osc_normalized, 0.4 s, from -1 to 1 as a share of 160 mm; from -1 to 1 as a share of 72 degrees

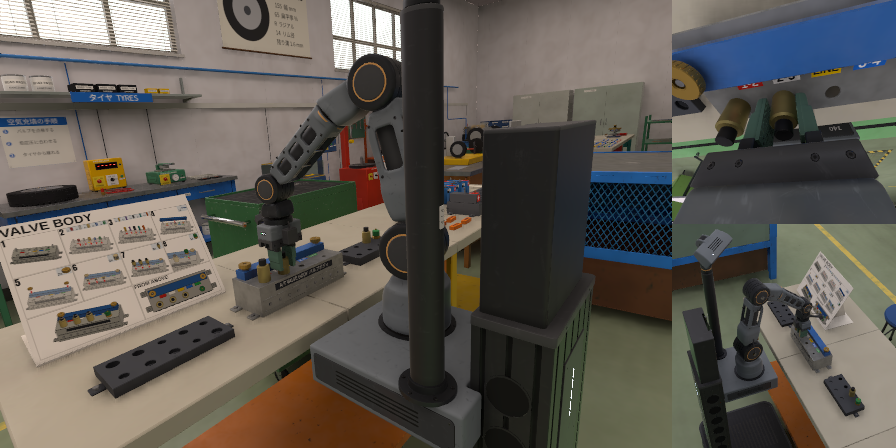R 390 76 953, 1 0 -100, 2 -100 0, 29. Base. Camera -321 617 1262, 67 -70 -24, -73 -68 -7

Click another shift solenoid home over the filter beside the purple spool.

[-0.001, 0.000, -0.012, 0.002, -0.003, 0.000, 0.06, 0.000, 0.000, 0.000]
